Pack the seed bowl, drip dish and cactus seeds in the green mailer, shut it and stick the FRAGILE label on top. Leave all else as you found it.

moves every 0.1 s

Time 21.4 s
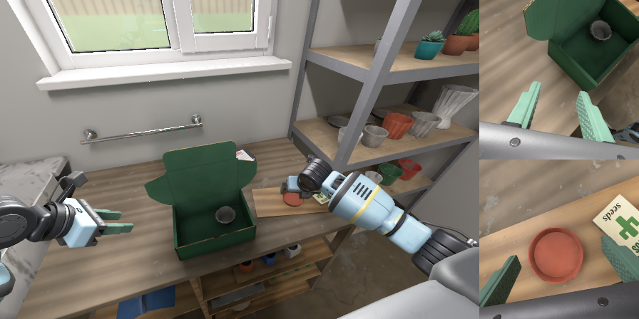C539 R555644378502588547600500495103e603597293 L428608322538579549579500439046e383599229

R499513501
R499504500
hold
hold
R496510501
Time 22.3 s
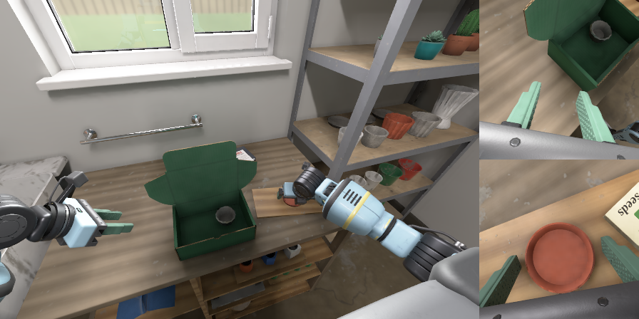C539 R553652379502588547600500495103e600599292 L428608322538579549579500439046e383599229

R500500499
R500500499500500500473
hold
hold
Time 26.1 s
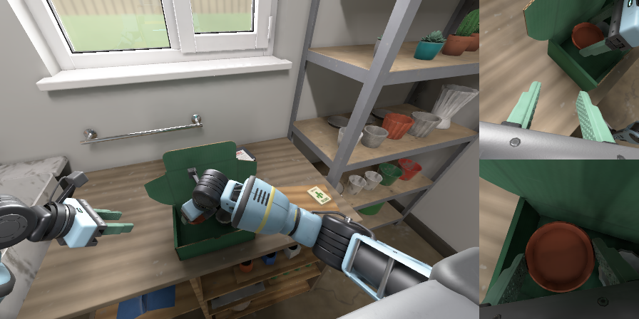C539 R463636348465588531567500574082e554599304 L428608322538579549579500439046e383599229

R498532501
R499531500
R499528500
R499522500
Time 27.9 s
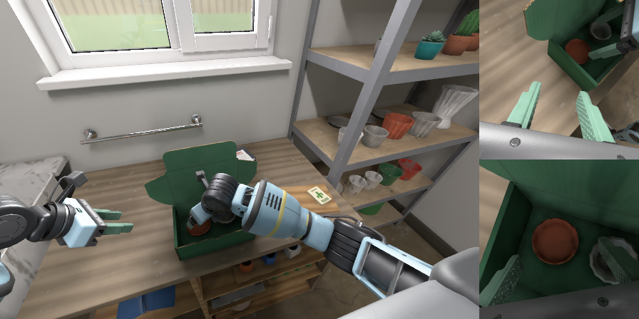C539 R472634345465588532567500574096e563601303 L428608322538578549579500439046e384599229

R558487482500509500500
R560493482499517500500e547507484
R563496483499523499500e544508479
R564497485500528499500
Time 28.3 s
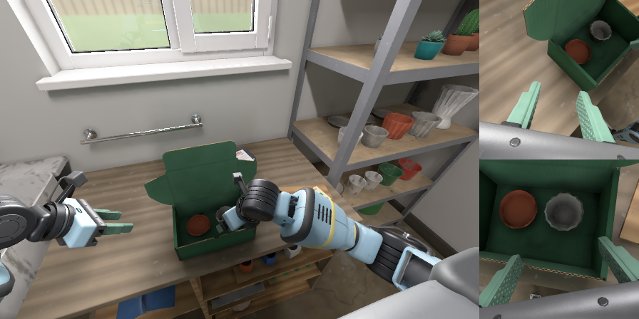C539 R498629337473588539582500557096e585603296 L428608322538579549579500439046e383599229

R565498488500531500500
R566499491500533500503
R567499495499535499500
R567498499499537499500e527498480
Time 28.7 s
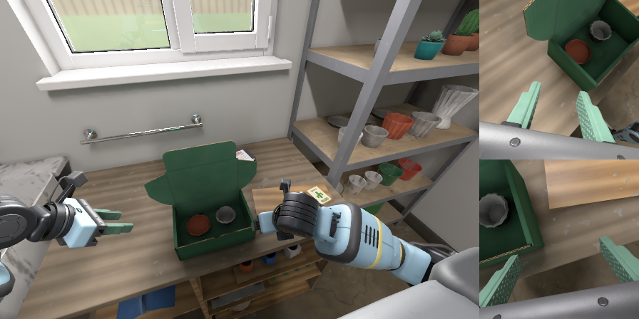C539 R527628334494588547599501512099e601603287 L428608322538579549579500439046e383599229

R566497508500537499500e523497483
R563497518500537499500e517495491
R556496531500536499500e506495501
R548494541500535500500
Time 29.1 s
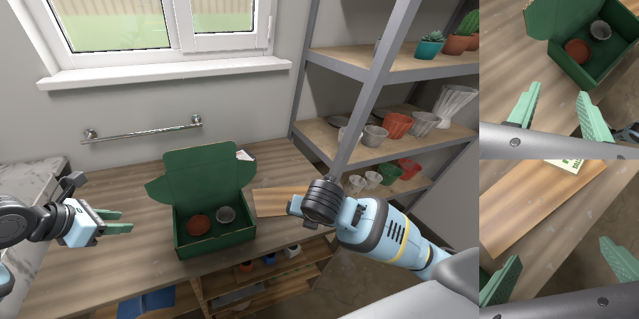C539 R554627341520588543591500458099e608601283 L428608322538579549579500439046e383599229

R537493549500533500500
R531495552500531499500
R531500553500528499500
R532507550500524500500
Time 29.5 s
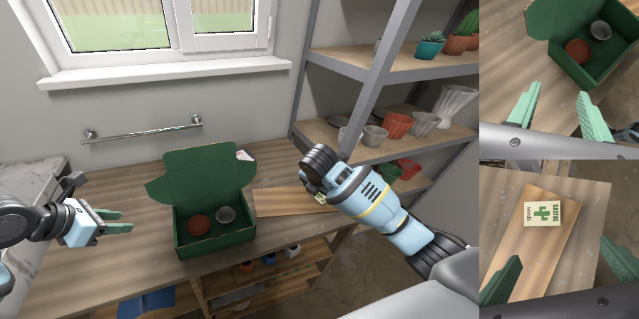C539 R570625363537588528561500421099e600598293 L428608322538579549579500439046e383599229

R530519544501515500500
R526529537501507500500
R519536525
R511537514
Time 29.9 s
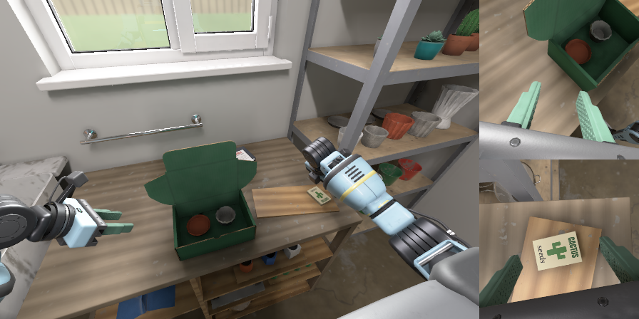C539 R581636379541589522548500412099e594596299 L428608322538579549579500439046e383599229

R505533506
R502524502
R500512501
R500504500
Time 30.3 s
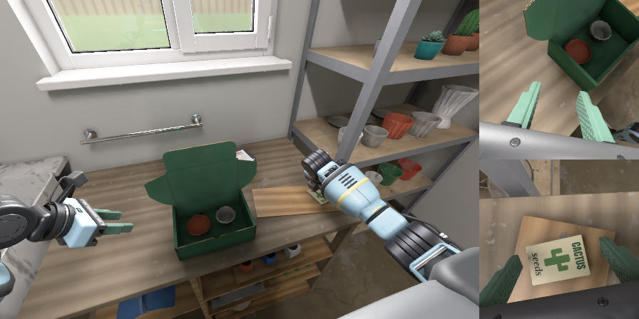C539 R582647381541588523549500413099e592598298 L428608322538579549579500439046e383599229

hold
hold
R496510501
R494518502
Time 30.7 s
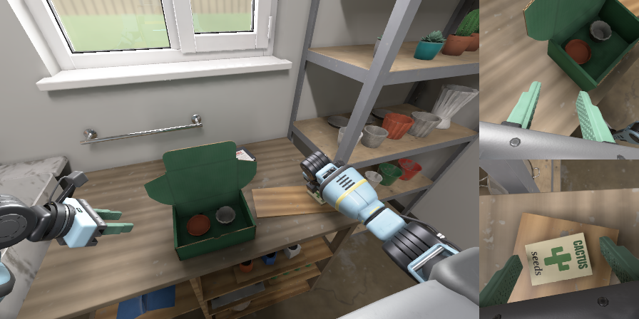C539 R581650381541588523549500413099e592598298 L428608322538579549579500439046e383599229

R495514501
hold
hold
R501500500500500500478
hold
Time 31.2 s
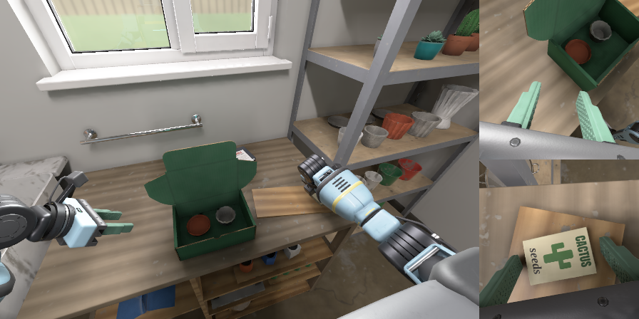C539 R581652381541588523549500413098e590599298 L428608322538579549579500439046e383599229

hold
hold
hold
hold
R499488500
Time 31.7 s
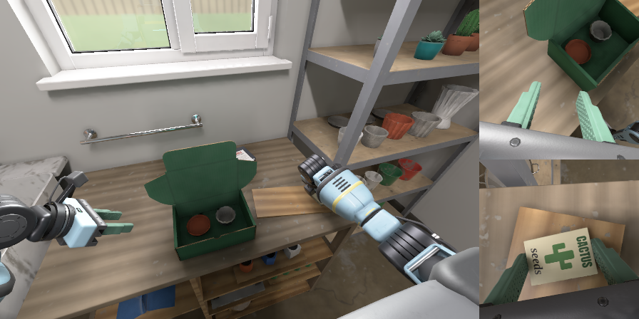C539 R581652381541588523549500413079e590599298 L428608322538579549579500439046e383599229

R497475499
R489469497500499500500
R479470493500498500500
R467476489500491500500
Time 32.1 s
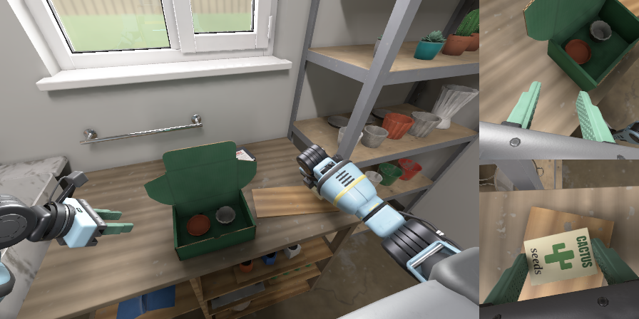C539 R576640380540588524550501414079e591597299 L428608322538579549579500439046e383599229

R457482487500483500500
R452487485500478499500
R450489484499475500500e494507497
R451492484499473500500
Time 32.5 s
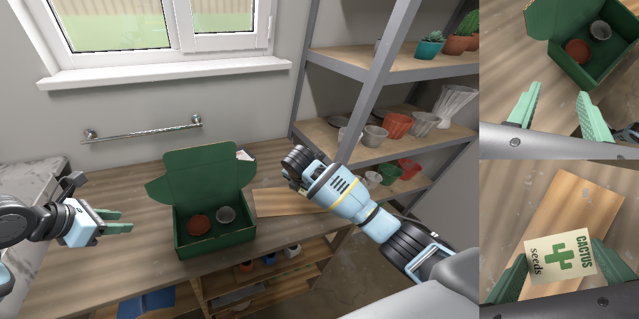C539 R555633373531588535575500434079e590599298 L428608322538579549579500439046e383599229

R454493485500472500500
R456493485500472500500
R458493484500473500500
R459493483500473501500
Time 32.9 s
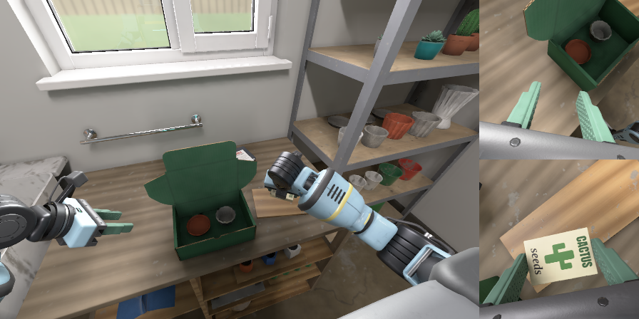C539 R535629366514588545596500471079e589600298 L428608322538579549579500439046e383599229

R460494483499473501500
R459495483500472500500
R457496484500472500500
R455498485500473500500
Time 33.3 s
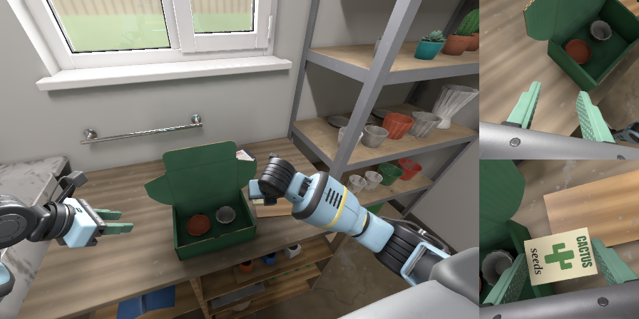C539 R517627358494588547599499513079e587600299 L428608322538579549579500439046e383599229

R454499487500473501500e484501505
R452500488499473501500e480501506
R449501489499473500500e476498508
R445501489500473500500
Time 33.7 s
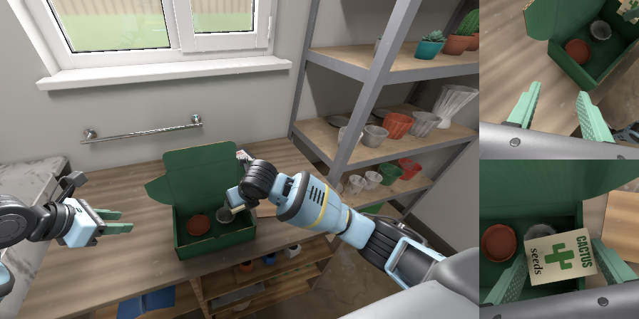C539 R496627353476588540586500552079e577599302 L428608322538579549579500439046e383599229

R442502490500475501500
R444503491500483501500
R449503493500491500500
R461503495
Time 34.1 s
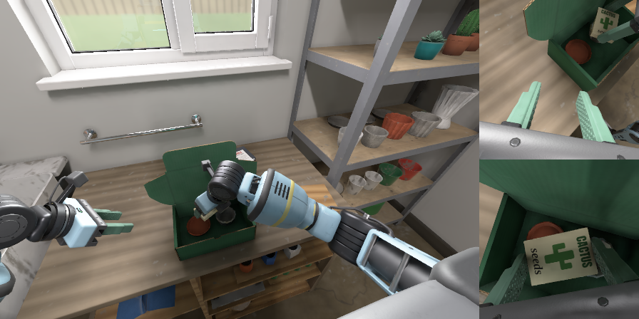C539 R471629349466588532568500573079e561597306 L428608322538579549579500439046e383599229

R474502497
R487501499500500501500
hold
hold
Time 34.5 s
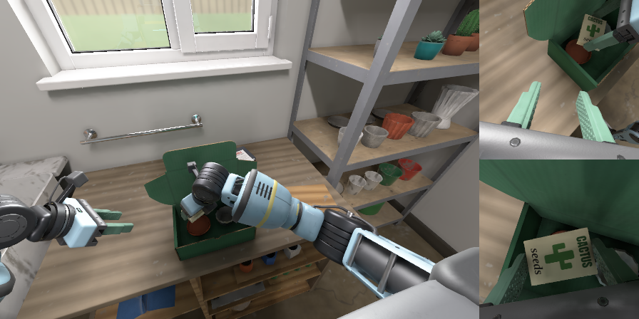C539 R464629348465588532568500573079e554596306 L428608322538579549579500439046e383599229

hold
R498515500
R496530500500499500500
R497537499e497514489
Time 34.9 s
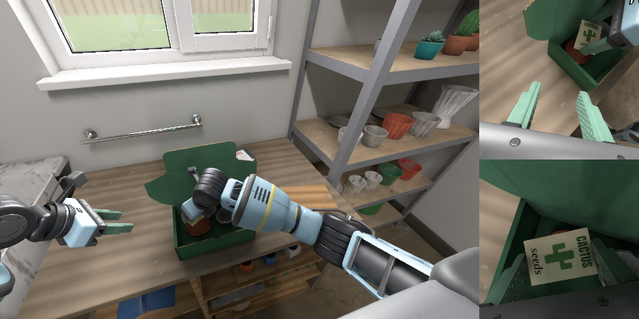C539 R463636348465588531567500574079e554598304 L428608322538579549579500439046e383599229

R498535500
R499530500
R499522500
R500513500
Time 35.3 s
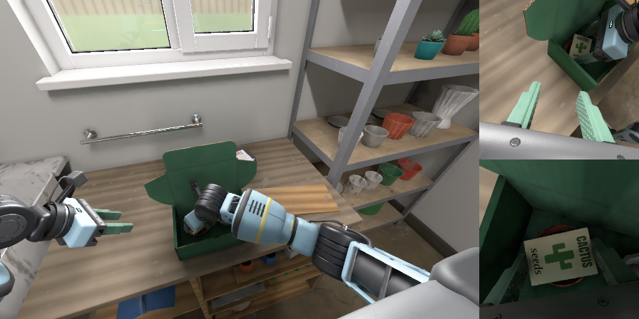C539 R462649348465588531567500574079e553602301 L428608322538579549579500439046e383599229

R500504500500500500514
hold
hold
hold
hold
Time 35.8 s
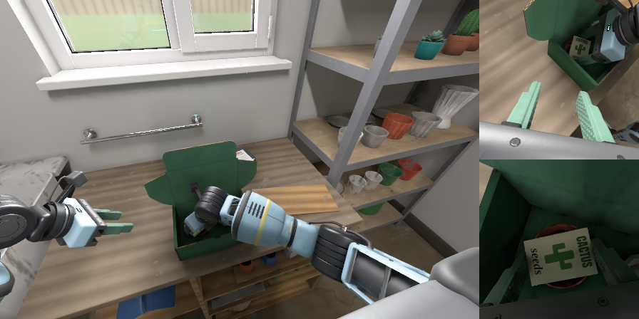C539 R462650348465588531567500574084e553603300 L428608322538579549579500439046e383599229

hold
hold
hold
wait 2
R500488500
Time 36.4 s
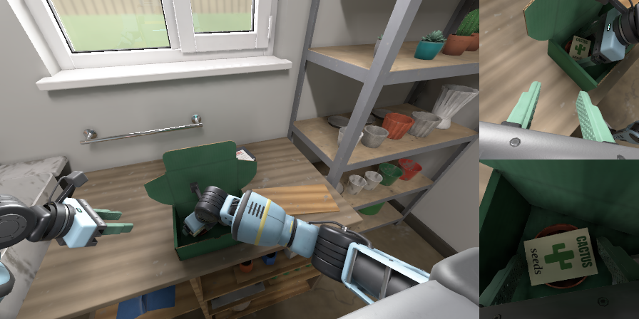C539 R463649348465588531567500574093e553602300 L428608322538579549579500439046e383599229

R499475497500500502500
R493465486497499508500
R487462471493497515500
R483464456491496524500
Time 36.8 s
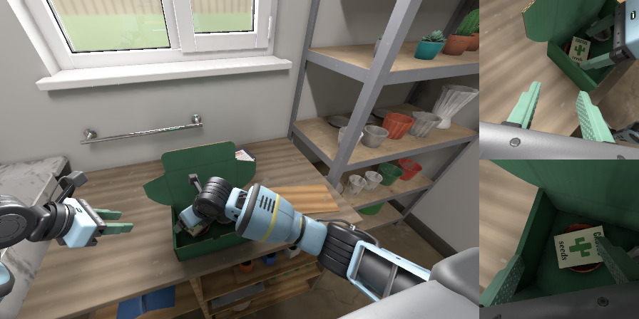C539 R459633339450583525564516575093e557602301 L428608322538579549579500439046e383599229

R483469446489496531500e527528472
R490467444487497535500e531532464
R498460448487499535500e533528461
R507455454487501534500e533524459
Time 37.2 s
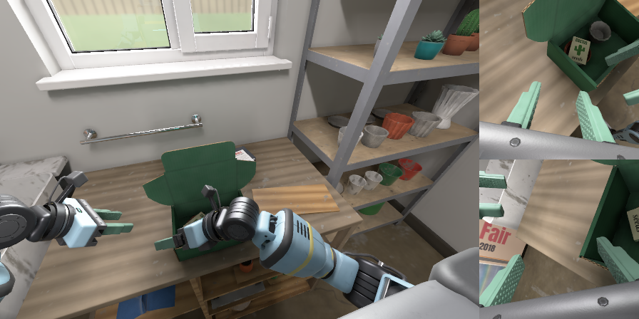C539 R456617316414551510542558570093e569614287 L428608322538579549579500439046e383599229

R515451460487502533500e533519458
R523450465486503531500
R529449471485504529497
R534450478482504526500e532505465
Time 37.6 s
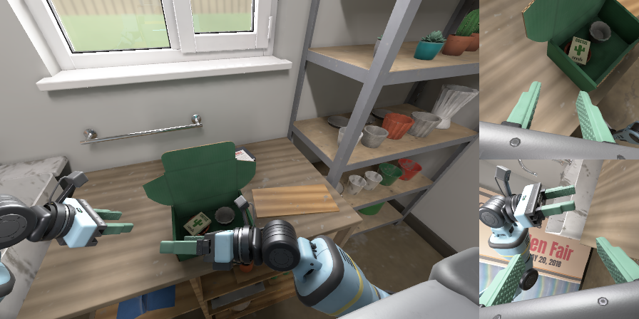C539 R467595302401510508513584552090e584621270 L428608322538579549579500439046e383599229

R536456488478502522490e529500474
R525482511472497510500e521491503
R512508534468491497494e509484533
R504518550470489488500e497479550
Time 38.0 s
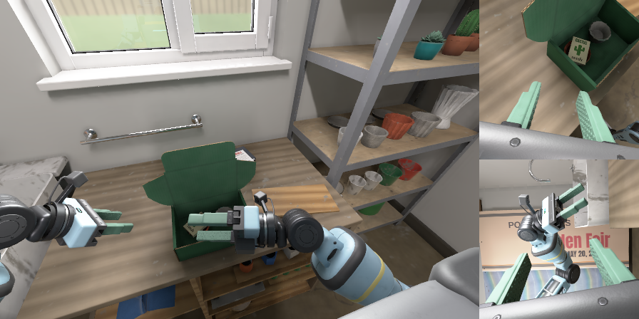C539 R476590309400505499505599512075e593617270 L428608322538579549579500439046e383599229

R503518556474490483494e488476554
R508510557476493482500e488472551
R516505556475499483489
R525505551473511487500
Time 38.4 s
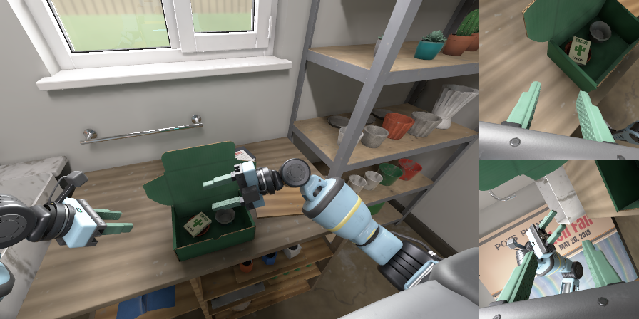C539 R481595334404527488529592475058e589606292 L428608322538579549579500439046e383599229

R534509544472523490488
R543513531472530492500
R549516520472533493500
R553516518470530489500
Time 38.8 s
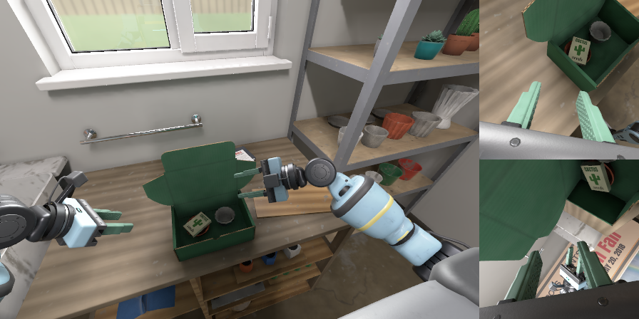C539 R501601346409540515517567428046e603600289 L428608322538579549579500439046e383599229

R556514521466526484500
R555512519465526484500
R553511512466528486500
R546509506470527489500
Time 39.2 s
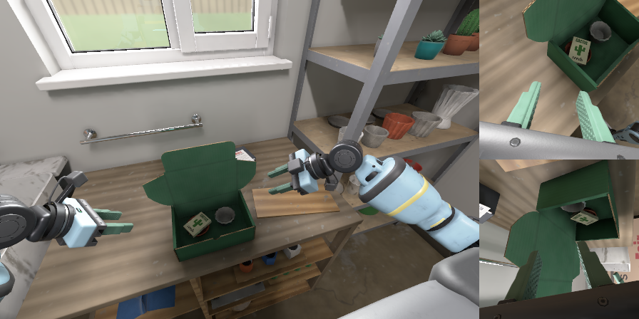C539 R525606353429568521491521403046e615588289 L428608322538579549579500439046e383599229

R537507503476524491500
R526506502483517493500
R516504502490510495500
R507502501495505497500
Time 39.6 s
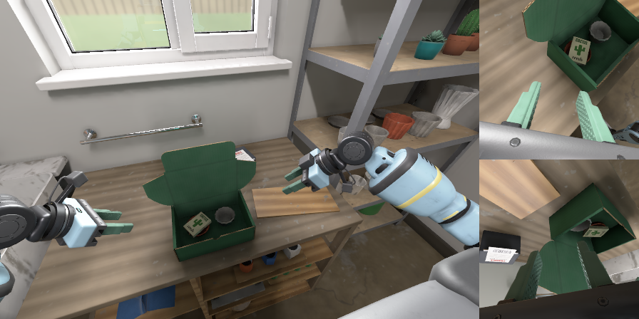C539 R535608354441578519470501405046e619583289 L428608322538579549579500439046e383599229

R502500500
hold
hold
R493498512500493502500 L500495512497506502500
R487495524501485505500 L500489524494513505500
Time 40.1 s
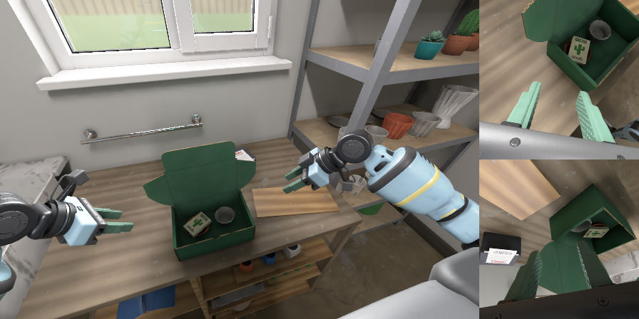C539 R534608357440578517473500404046e617584292 L428607324538580546577500436046e384597233

R484494530501479507500 L500485530493519507500
R483494530501476508500 L499485529493523509500
R484493526501477508500 L499484527494522509500
R486495522500481507500 L501487524495518508500
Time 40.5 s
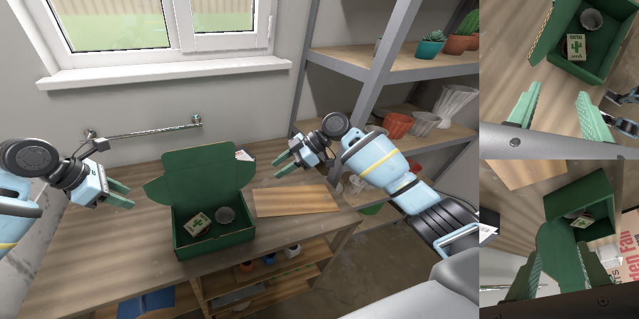C539 R527605369429570495507500400046e600584304 L427601336540588525553500415046e389584254

R487497520500484506500 L502491523496516508500
R488499520500486505500 L503493523497514508500
R484503517500490503500 L505497525498511506500
R478510513500495501500 L508504527499507504500
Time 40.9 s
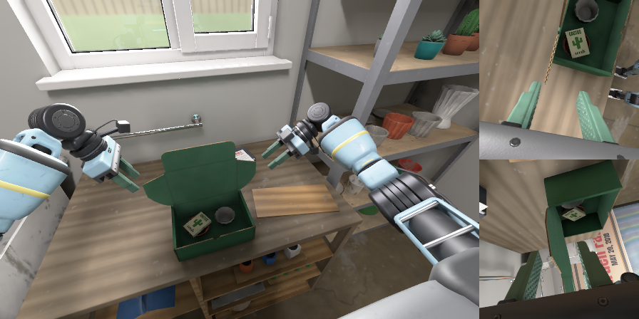C539 R520604377427564478529500404046e582577315 L429598347534593511533500405046e398572269

R477516506 L510514521500503502500
R478518499500500500500 L510522511
R481518495 L509526504
R483515494 L507523502
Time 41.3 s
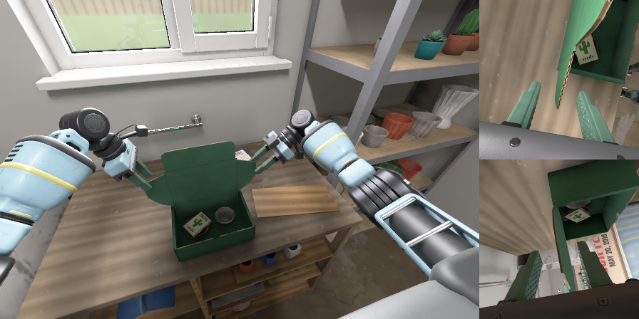C539 R511612377427564477530500405046e573578316 L433606353533594510530500405046e405572273

R489510496 L505515502500500500500
R496504499 L502506501
hold
hold
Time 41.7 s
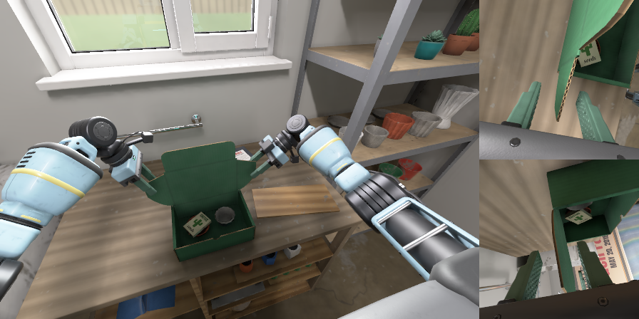C539 R508614376427564477530500405046e572580316 L435610353533594510530500404046e406574273

R500500500500501500460 L500500499500499500460
R500500500500502500460 L501500499500498500460
R500500500500501500460 L500500500500498500462
R500500500500500500471
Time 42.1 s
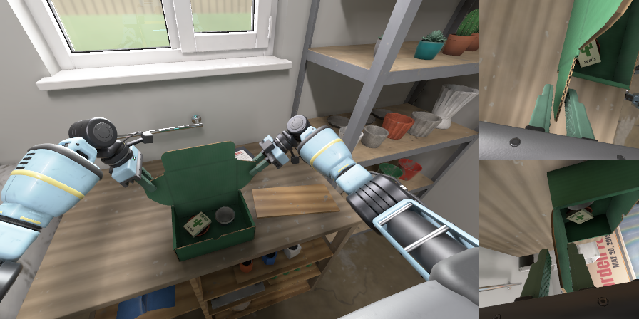C539 R508614376426564478528500404015e573581315 L435610353532594511532500405009e405574272

R500500500 L500500500
R500500500500501500500
R501500498500504500500 L501500499500496500500
R501500497500508500500 L501500497500492500500
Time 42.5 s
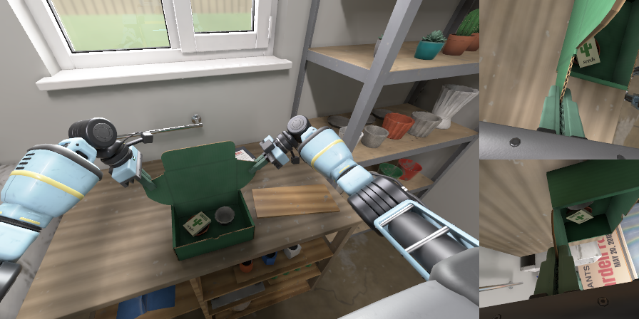C539 R508614376426564480526500403002e575582314 L435610353532594512534500406002e405575272

R501501495500513499500 L502500495500487500500
R501501493500518499500 L504500493500482500500
R501501490500524499500e537519476 L506500492500476500500
R500501489499528499500 L507500491500472499500
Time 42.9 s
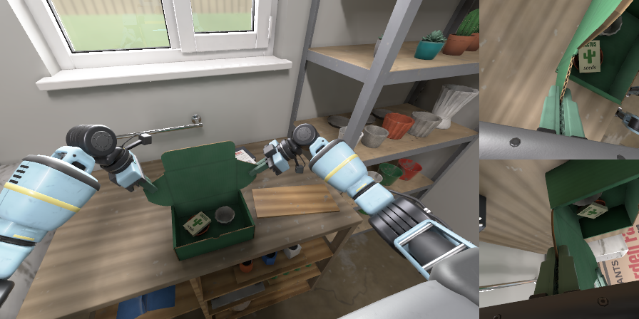C539 R508614373423564501499501400002e588590306 L436610350528594520558501418002e402580267

R499502487499530499500 L509500491499469499500
R497502487499531499500 L510500492499469499500
R495502488499531499500 L510500494499468500500
R493503489499531499500 L511500495499468500500
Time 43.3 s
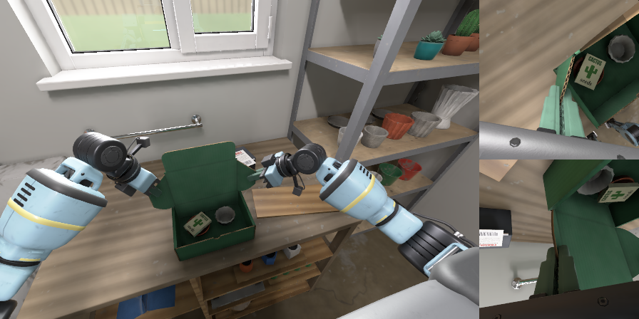C539 R507614368432564537453501412002e598596296 L440610347515594531589501454002e402587264

R492503490499531499500e484523488 L512500496499468499500
R490503491499532499500 L513500498499468499500
R489503492499533499500 L514501500499467499500
R488503494499532500500 L514501501499467499500
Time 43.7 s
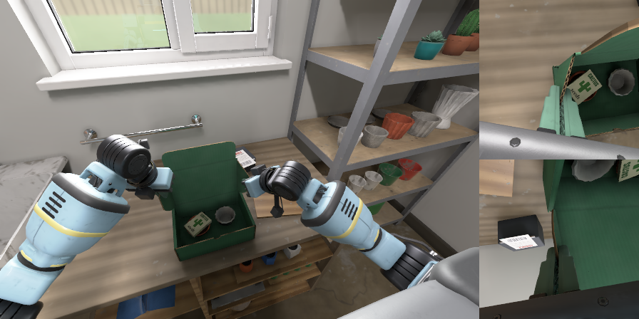C539 R504614364459564565416501446002e587607291 L445610345499594535600500503002e410590266

R489505493502530502500 L514503499503470500500
R491508490508526504500 L514506494509474501500
R497513487516515506500 L511511487517485504500e500522483
R504518485524502507500e526517461 L508517480524498508500e482528467
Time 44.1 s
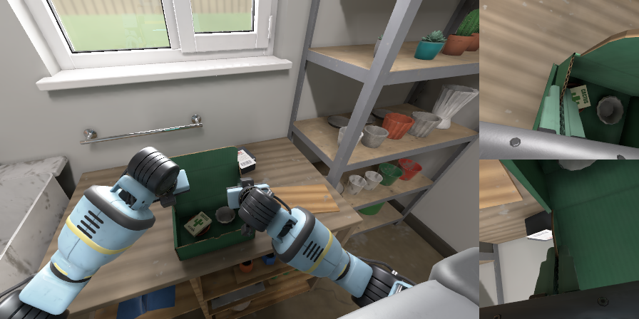C539 R501616359482550585402498480002e575617282 L451612343481587546592499540002e416596264

R508520485527495506500e536512460 L506520478526506510500
R507519488524495504500e526509464 L504521482523506510500
R505517490522496503500e514508468 L503520486520505508500
R504516492519498503500e505508473 L502519488517503507500
